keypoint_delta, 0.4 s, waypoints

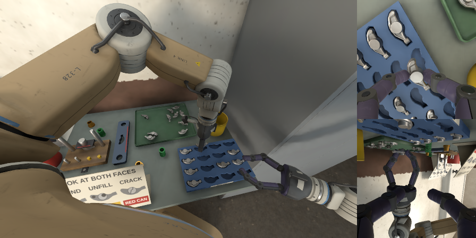R 213 399 171, -86 17 48, -49 0 -87, 30, tips 0 -24 146, 0 23 147. L 95 462 287, 1 100 -1, 30 1 95, 16, tips 0 16 146, 0 -17 146. Base. Head 25 47. Camera 1347, 0 73 68, 100 0 0

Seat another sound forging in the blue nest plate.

R499500501502500503498500495t500499500i500500500 L502504499493499487501500515t500490496i500515494 B500500500 E499500
